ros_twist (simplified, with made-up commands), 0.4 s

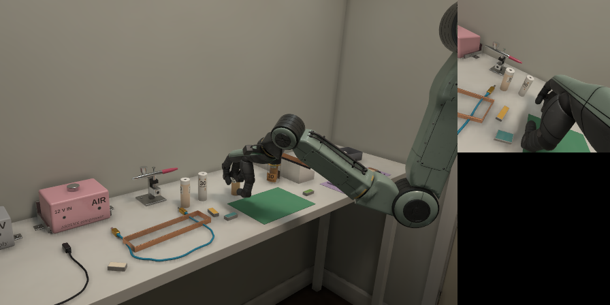R 581 126 842, 19 10 -98, 90 -42 14, 27, tips 22 24 129, 22 88 130, 8 52 89, -13 48 80. Base. Camera 14 966 1280, 55 -78 -31, -81 -58 3

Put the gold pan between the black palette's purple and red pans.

twist: {linear: {x: 0.050, y: 0.119, z: -0.048}, angular: {x: 0.09, y: 0.22, z: -0.02}}
gripper: {position: 0.028}
thumb: {thumb_x: 0.000, thumb_y: 0.000, thumb_z: 0.000}
index: {index_x: 0.000, index_y: 0.000, index_z: 0.000}
middle: {middle_x: 0.000, middle_y: 0.000, middle_z: 0.000}
ring: {ring_x: 0.000, ring_y: 0.000, ring_z: 0.000}
cmd_vel: {linear: {x: 0.000, y: 0.000}, angular: {z: 0.000}}
